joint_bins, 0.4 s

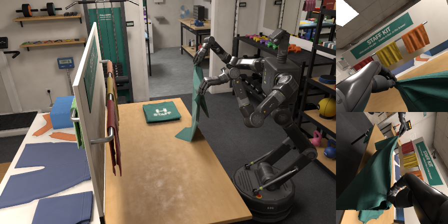R joints 74 46 -27 81 87 -90 -59, 560 -300 1193, 47 0 -88, 19 98 10, 0, tips 15 38 125, 21 51 126, 8 51 126, -12 47 122, -27 49 110. L joints 53 32 -13 116 18 -94 35, 559 291 1195, 53 0 -85, -82 -26 -51, 0, tips 13 -48 124, 22 -57 127, 3 -46 125, -12 -47 122, -28 -49 110. Torso joints 327. Base. Camera 652 1866 1837, 7 -89 -44, -100 -6 -3

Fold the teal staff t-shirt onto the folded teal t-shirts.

128 128 128 128 128 128 128 0 128 128 128 128 128 128 128 128 128 128 128 128 128 128 128 128 128 128 128 128 128 128 0 128 128 128 128 128 128 128 128 128 128 128 128 128 128 128 128 116 45 150
